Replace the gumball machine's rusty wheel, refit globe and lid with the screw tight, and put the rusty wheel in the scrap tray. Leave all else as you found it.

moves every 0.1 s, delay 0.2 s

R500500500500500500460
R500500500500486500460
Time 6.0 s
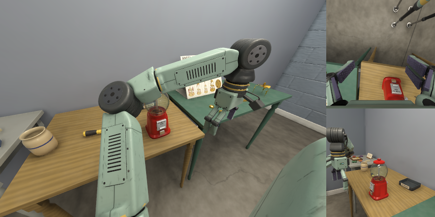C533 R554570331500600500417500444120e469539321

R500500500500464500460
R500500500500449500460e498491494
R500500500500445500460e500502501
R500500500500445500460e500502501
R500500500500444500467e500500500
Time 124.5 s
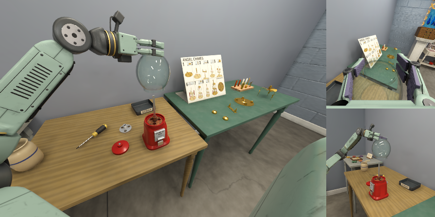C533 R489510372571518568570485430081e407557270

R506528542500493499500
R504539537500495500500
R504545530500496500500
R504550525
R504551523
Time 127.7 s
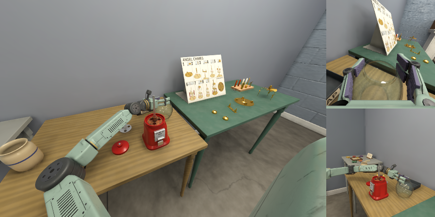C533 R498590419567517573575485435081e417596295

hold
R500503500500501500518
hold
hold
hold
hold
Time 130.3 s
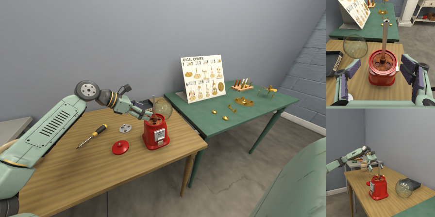C533 R477576362570560538548500412099e402578264

hold
hold
R501500500
hold
hold
hold
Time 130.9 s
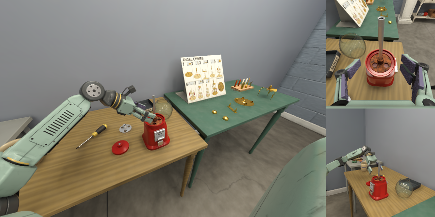C533 R480577362570561537547500412099e402578265

hold
hold
R500501500
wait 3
R505507503500500500460
R511515506500500500460
R513517507500500500460
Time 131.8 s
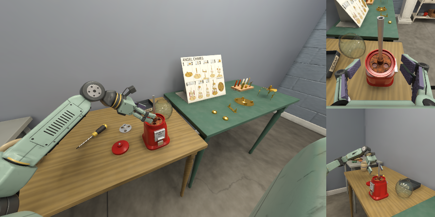C533 R480577362570561537547500412099e402578265

R511514506500500500460
R509512505500500500460
R508511504
R505507503
R502502501
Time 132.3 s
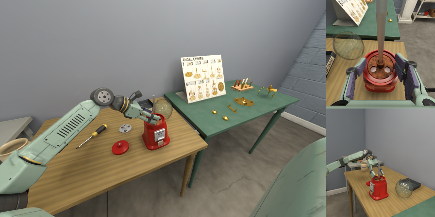C533 R485585365570561537547500412068e403580268

hold
hold
R500500500500500500464
hold
hold
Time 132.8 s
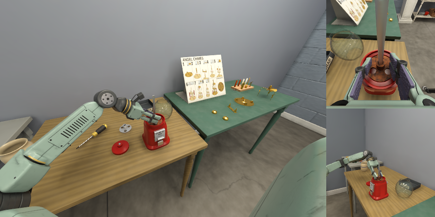C533 R487586365570562537547500412046e403581269

hold
hold
hold
hold
hold
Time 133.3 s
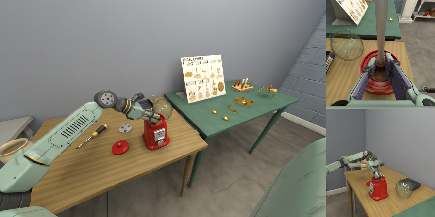C533 R487586365570562537547500412022e403581269

hold
hold
R500498500
R500490500
R500478500
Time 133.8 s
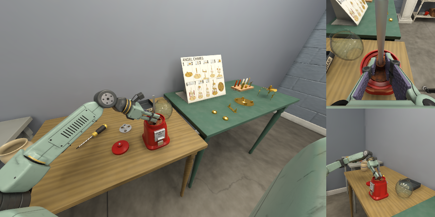C533 R487586365570562537547500412022e403581269

R500464500
R500456500
R499449500
R499449499
R499450499
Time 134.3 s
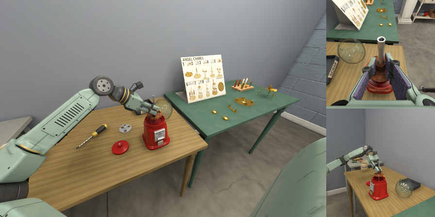C533 R487572365569562536547499412022e404573271

R499451500
R499451500501499500500
R498454503501498500500
R492468519501492498500
R485486537501487496500
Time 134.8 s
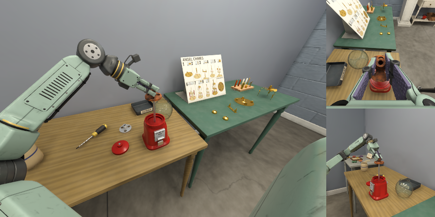C533 R487546365569562537547500412022e408559275

R482509549500484496500
R482523549500484497500
R483532547500485498500
R485537543499485499500
R486542540498485500500
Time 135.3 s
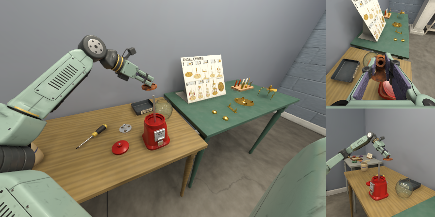C533 R479545386562558553566497425022e412554280

R488543537498485501500
R488544537497486502500
R486544537497486502500
R485543538498486502500
R484541539498485502500
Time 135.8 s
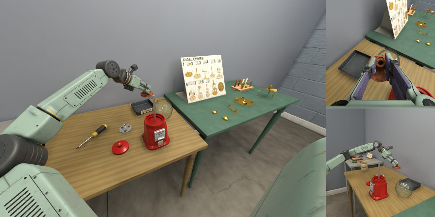C533 R472566407546561564583495445022e414556285

R484537540499486502500
R483537542500486502500
R484537543501487502500
R485537543502487502500
R486538541502487502500
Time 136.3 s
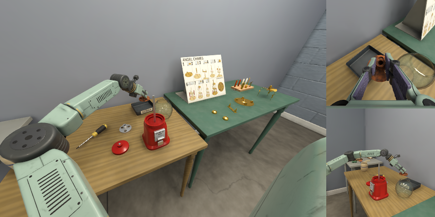C533 R463586428528563572594496467022e420558296

R488538535502488502500
R492533524501491502500
R496527513501494501500
R499516505
R500507501500499500500
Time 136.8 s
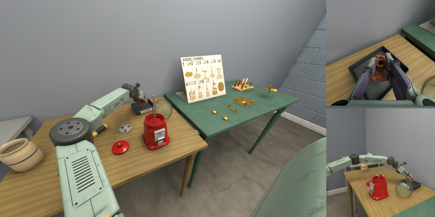C533 R457603446511562578599499486022e430564309

hold
hold
hold
R499511500
R499521500
R499527500501500500500e498508500
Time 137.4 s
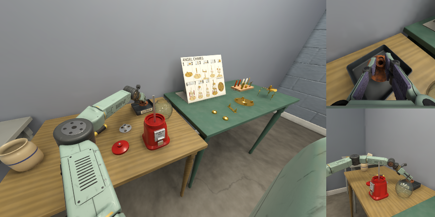C533 R457606447510562578599499488022e431566311

R498525499
R499520499
R500514500
R501507500
R500504499500500501500
